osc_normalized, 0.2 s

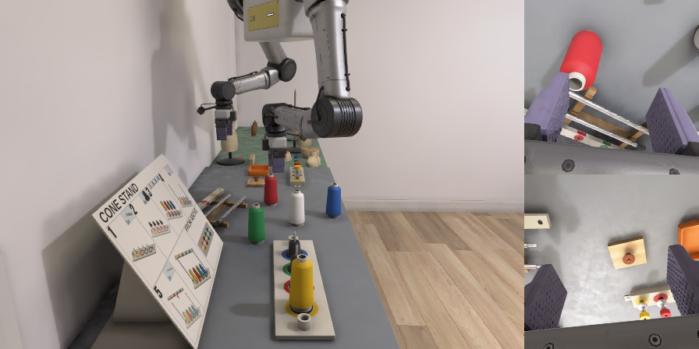R 110 -300 211, 0 0 -100, -57 -82 0, 94. L 55 26 153, 0 0 -100, 32 95 0, 72. Base. Camera 659 1133 497, -43 -86 -29, -89 45 -1

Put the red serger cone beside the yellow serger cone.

[0.000, 0.000, 0.000, 0.000, 0.000, 0.000, -1.00, -0.063, -0.148, -0.047, -0.001, 0.001, 0.072, -0.54, 0.000, 0.000, 0.000]
